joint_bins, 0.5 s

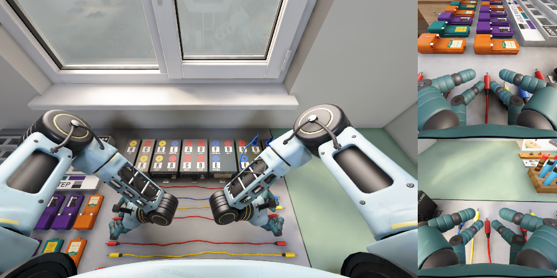R joints 82 5 -138 112 84 -105 -67, 252 -229 57, 4 -86 -50, -100 -5 0, 32, tips 19 -24 109, 19 24 109, -19 15 131, -19 -15 131. L joints 81 19 -147 116 72 -100 -68, 244 320 28, 0 87 -50, 100 1 0, 32, tips 19 24 109, 19 -24 109, -19 -12 131, -19 11 131. Torso joints 723. Base. Head 0 53. Camera 127 0 635, 60 0 -80, 0 -100 0

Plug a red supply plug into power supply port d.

115 120 119 114 115 133 123 72 128 128 128 128 128 128 128 128 128 128 128 128 128 128 128 128 128 128 128 73 128 128 128 128 128 128 128 128 128 128 128 128 128 128 128 128 128 128
